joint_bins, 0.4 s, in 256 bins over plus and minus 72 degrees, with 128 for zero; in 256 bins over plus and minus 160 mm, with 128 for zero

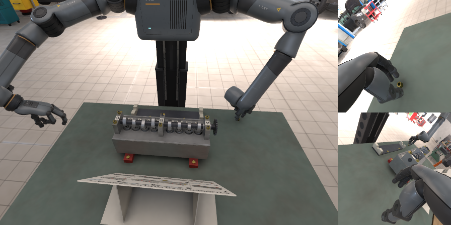R joints 40 72 -65 49 -51 88 44, 474 -460 185, 1 0 -100, -34 94 0, 72, tips 17 2 124, 28 91 125, 6 91 125, -13 40 67. L joints 56 72 -119 100 -110 63 8, 212 405 26, -1 0 -100, 72 -70 -1, 26, tips 17 -26 124, 25 -68 125, 6 -68 124, -13 -40 67. Torso joints 828. Base. Camera 912 87 704, -72 -8 -69, -9 100 -2

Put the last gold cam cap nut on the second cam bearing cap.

128 128 128 129 128 128 128 191 128 128 128 128 128 128 128 128 128 128 128 128 123 125 130 119 135 124 128 67 128 128 128 128 128 128 128 128 128 128 128 128 128 128 128 128
